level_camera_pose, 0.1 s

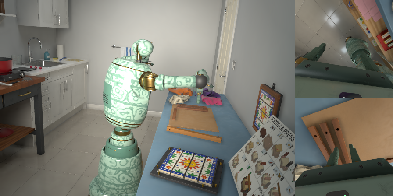R 430 483 1764, 0 100 -1, -20 -1 -98, 33. L -5 403 2128, 0 100 0, 44 0 -90, 110. Base. Camera 569, 2 26 96, 100 -7 0
R607621691500600499480499402033 L499601782500600500544500410110 B500500500

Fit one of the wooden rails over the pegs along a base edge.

R610621703500600500482500402033
